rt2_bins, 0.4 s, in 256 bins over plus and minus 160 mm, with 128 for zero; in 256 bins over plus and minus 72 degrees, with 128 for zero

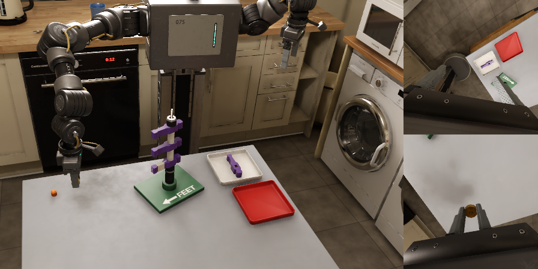R 592 -470 121, 0 0 -100, 100 -5 0, 25. L 401 278 428, 0 0 -100, 78 -63 0, 110. Camera 1638 -355 1050, -78 22 -58, 22 97 7

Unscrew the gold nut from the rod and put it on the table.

0 134 89 76 129 129 109 255 128 128 128 128 128 128 0
